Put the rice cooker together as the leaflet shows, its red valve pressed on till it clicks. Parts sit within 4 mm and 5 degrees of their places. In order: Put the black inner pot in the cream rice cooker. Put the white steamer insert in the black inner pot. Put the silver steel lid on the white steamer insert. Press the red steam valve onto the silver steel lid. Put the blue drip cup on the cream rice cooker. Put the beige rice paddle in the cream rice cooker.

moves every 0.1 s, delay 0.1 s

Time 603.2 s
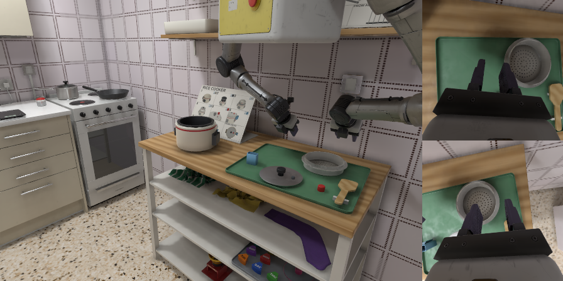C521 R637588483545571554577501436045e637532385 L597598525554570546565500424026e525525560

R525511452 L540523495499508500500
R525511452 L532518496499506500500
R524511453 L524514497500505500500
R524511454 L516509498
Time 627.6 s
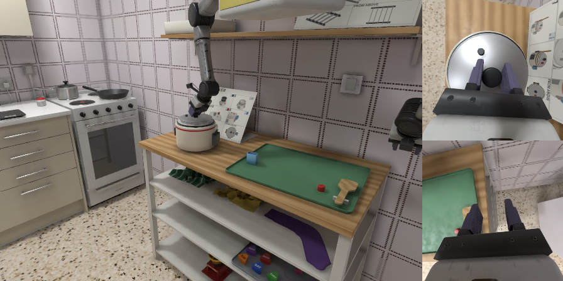C521 R659581439545571554577501436045e639504345 L482589578457577547574500567035e493474572

hold
hold
hold
L500501501500500500515
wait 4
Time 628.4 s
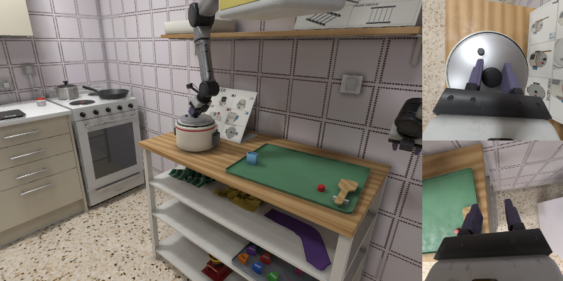C521 R659581440545571554577501436045e639504346 L482589579457577548574500567039e493474572

hold
hold
hold
L500491499
L501480499
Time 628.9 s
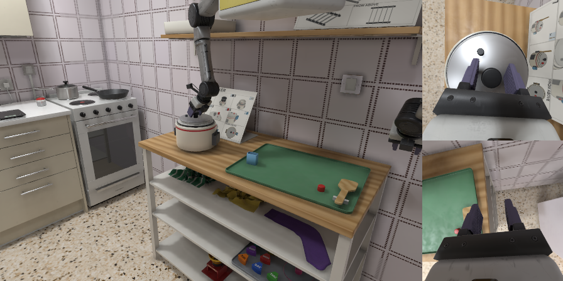C521 R659581440545571554577501436045e639504346 L482589579457577548574500567050e493474572

L505469497500502500500
L512467490500506500500
L524481478500511500500
L535500468500516500500
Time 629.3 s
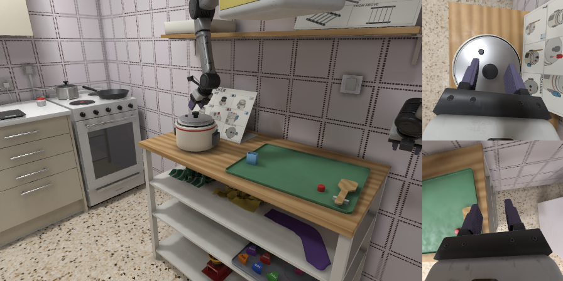C521 R659581440545571555577501436045e639504346 L485577576460577550578500563050e494464575

L542513462500518500500
L542515463500519500500
L542515463500519500500e505538489
L541514463500519500500
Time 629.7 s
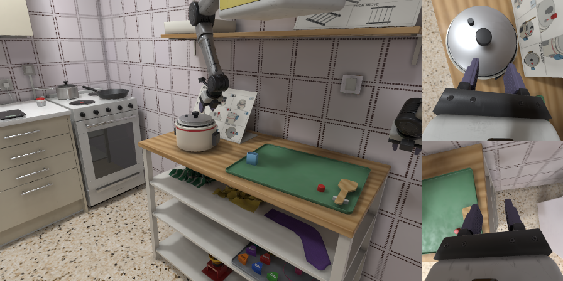C521 R659581440545571554577501436045e639504345 L500581562472577557590500544050e493474572

L542514462500519500500
L540514462500519500500
L541515463500519499500
L542515463500519499500
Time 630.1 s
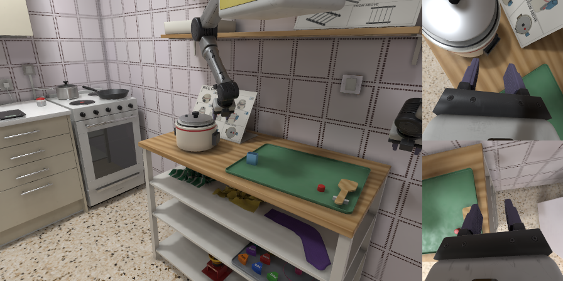C521 R659581440545571554577501436045e639504346 L519587544491577563599501514050e498495564

L542514462500518500500
L541514462500518500497
L541514462500519500500
L541514462500519500500e524531480
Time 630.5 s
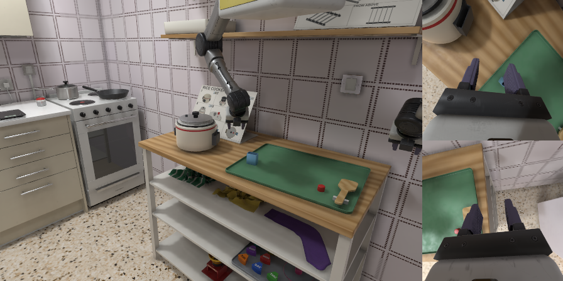C521 R659581440545571554577501436045e639504346 L536593529508577564599500487050e504509555

L542514461500519499500
L542514462500518499500
L540514461500518500500
L540514461499519500500
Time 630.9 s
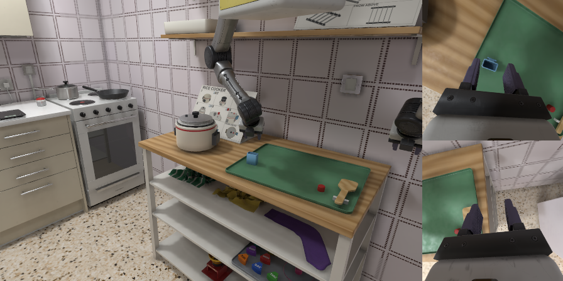C521 R659581440545571554577501436045e639504346 L554599512525576560592500461047e515521546

L541514461499519500500
L541514462500519500500
L541514461500518500500e534516477
L541514460499518500500
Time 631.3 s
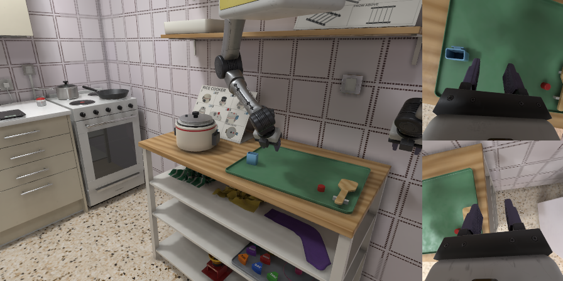C521 R659581440545571554577501436045e639504346 L571605496540576551578501437047e528529536

L541513460499519500500
L540514460500519500500
L540514460500519500500
L540513460499518500500
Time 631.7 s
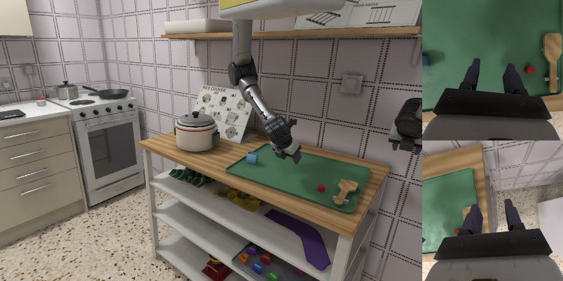C521 R659581440545571554577501436045e639504346 L588611479552576538558501419047e541534525

L537512463499517500500
L532511468500515500500
L525509475500512500500
L517506482499509500500e517499488
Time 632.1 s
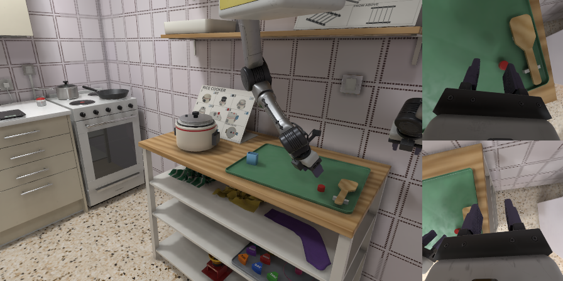C521 R659581440545571554577501436045e639504346 L601616466559576526540500408047e550535517

L509503490499505500500
L505501496
L501501498500501500500
hold
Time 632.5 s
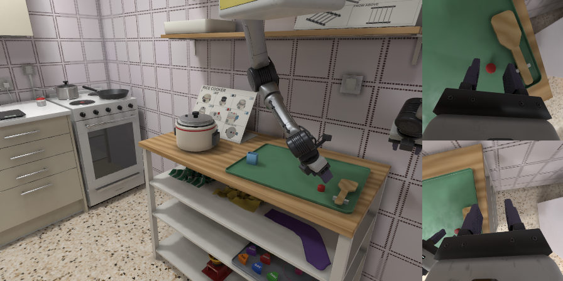C521 R659581440545571554577501436045e639504346 L606618460561577520532500405047e554535513

hold
hold
hold
L504506502
L508513503
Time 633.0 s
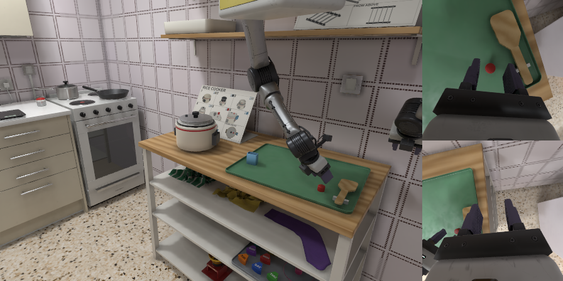C521 R659581440545571554577501436045e639504346 L607619460561576520531500405047e555535512

L509520503
L506523502
L502520501
L500514500
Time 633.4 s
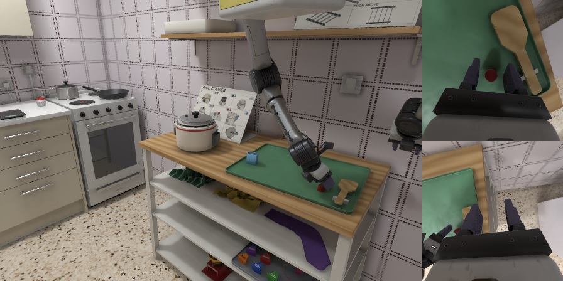C521 R659581440545571554577501436045e639504346 L610626461561576520531500405047e556536507

L500507500
hold
hold
L500500500500500501460
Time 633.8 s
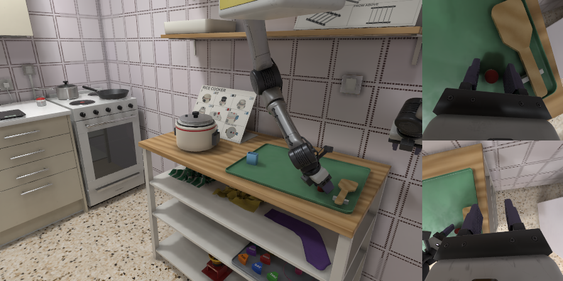C521 R659581440545571554577501436045e639504346 L610629461561576520531500405047e556536504

L500500500500500501460
L500499500500500500460
hold
hold
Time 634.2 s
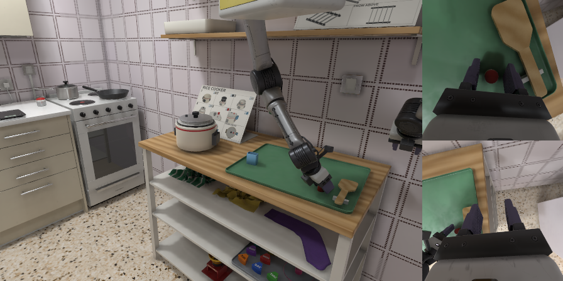C521 R659581440545571554577501436045e639504346 L610629461561577520531500405044e556536504

L500500500500500500460
hold
hold
hold
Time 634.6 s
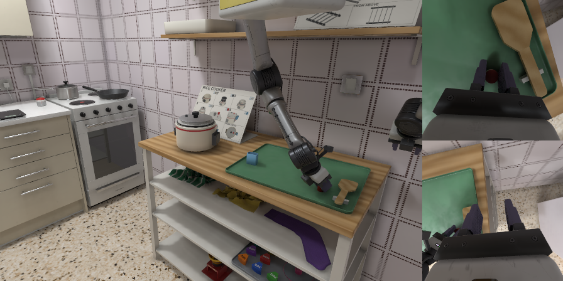C521 R659581440545571554577501436045e639504346 L610629461561577520531500405025e556536505

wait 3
L500491500
L499481502500499500500
L491473510500495500500
L479472519500491500500
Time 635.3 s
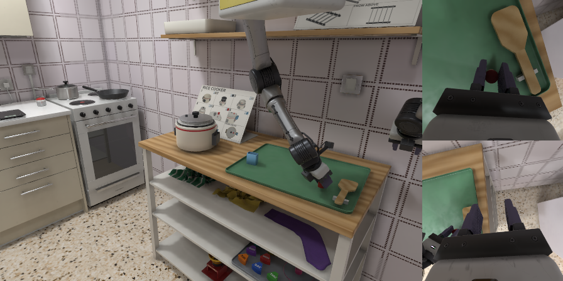C521 R659581440545571554577501436045e639504346 L609622463560577522534500406025e555535511

L467477529500486500500
L460483537500482500500e471496531
L456486540501481500500e469495529
L455487540501480500500e467494527
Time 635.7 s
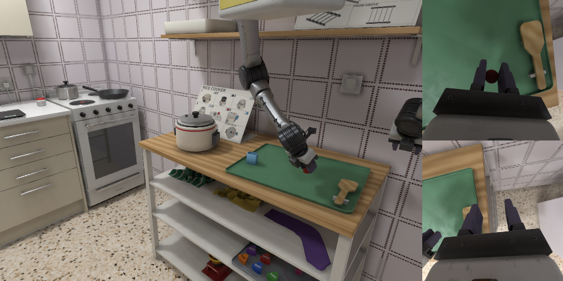C521 R659581440545571554577501436045e639504346 L593613477553577535554500416025e543533524

L456487539501480500500
L455487540500480500500
L455487540500480500500
L454487540501480500500
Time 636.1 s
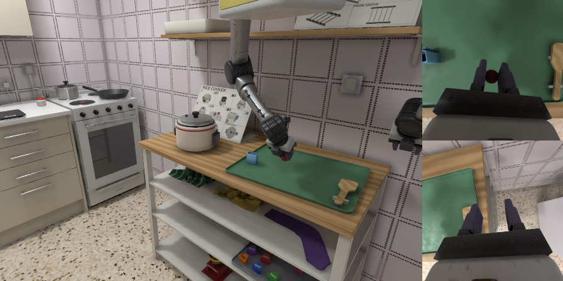C521 R659581439545571554577501436045e639504346 L577608491543577547574500432025e533531532

L455487539501480500500
L455487539501480500500
L456487539501480500500e472480522
L456487538500480500500e474478523
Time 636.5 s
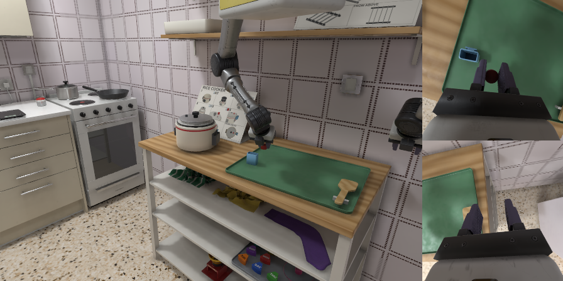C521 R659581440545571554577501436045e639504346 L556602509526577559591500459025e515522544

L456487538500481500500
L455487537500481500500
L455486537501481500500
L455486538501480500500
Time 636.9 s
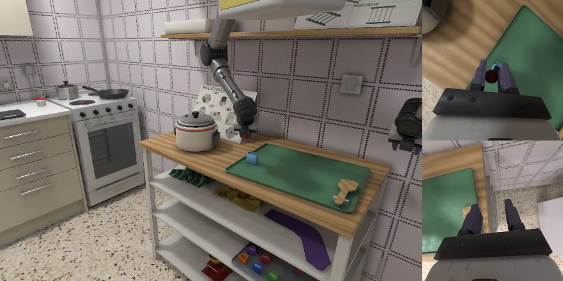C521 R659581440545571554577501436045e639504346 L540597523511577563598500483025e507514551

L455487538500480500500
L455487537500480500500
L456486536500481501500
L456486536500481501500
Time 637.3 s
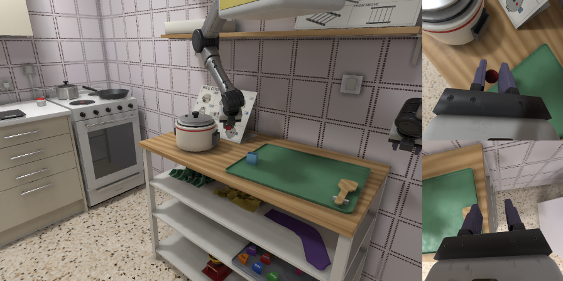C521 R659581440545571554577501436045e639504346 L519591541491577563599500515025e496497562

L456486537500480500500
L455487536500480500500
L456487536500481500500
L456486536500481501500
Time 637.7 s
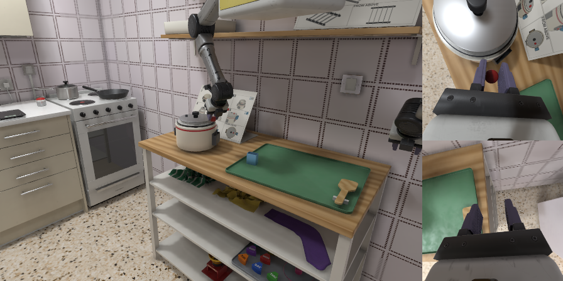C521 R659581440545571554577501436045e639504346 L503586554475577559592500539025e493485567

L456486536500481500500
L456486535500481500500
L458487533500482500500
L464489529500483500500
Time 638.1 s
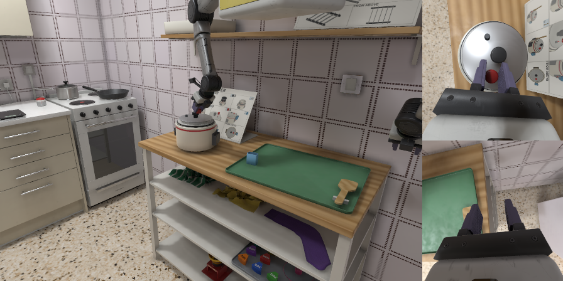C521 R659581440545571554577501436045e639504346 L484580569460577550578500562025e492470573

L473495522500487500500
L482501514500492501500
L491504506499496501500
L497505502
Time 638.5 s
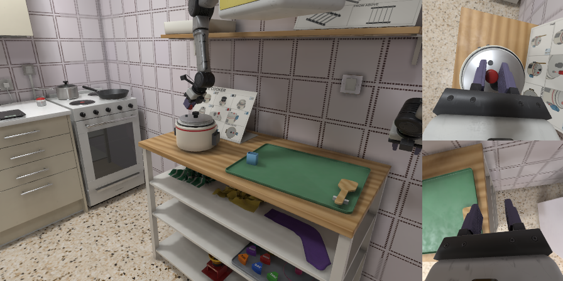C521 R659581440545571554577501436045e639504346 L474579578452576543567500574025e493463575

L500503501
hold
hold
L500500500
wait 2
L495504504
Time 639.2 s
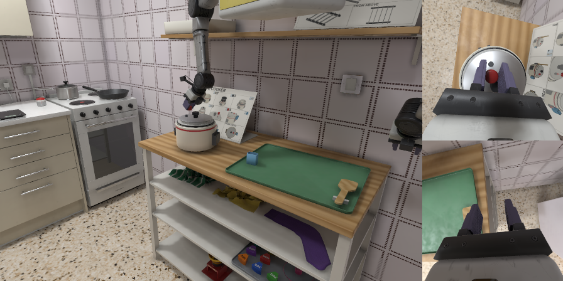C521 R659581440545571554577501436045e639504346 L474580578452577542566501575025e493464574

L491509508500500499500
L489511509
L490510509
L494509505
